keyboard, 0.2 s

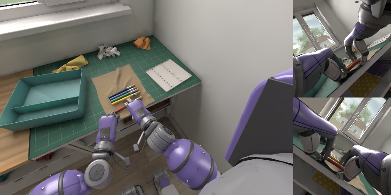R -75 473 246, -32 81 49, -45 -58 68, 26, tips 15 26 124, 24 68 125, 6 68 125, -10 40 66. L -137 468 206, -4 71 70, 4 70 -71, 0, tips 15 -36 124, 24 -46 124, 5 -44 124, -10 -43 56. Base. Head -23 56. Camera 498, 0 83 55, 100 0 0

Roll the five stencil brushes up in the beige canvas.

R> a2 r1 w2 i1 j1 x2 thumb 0 1 0 index 0 -1 0
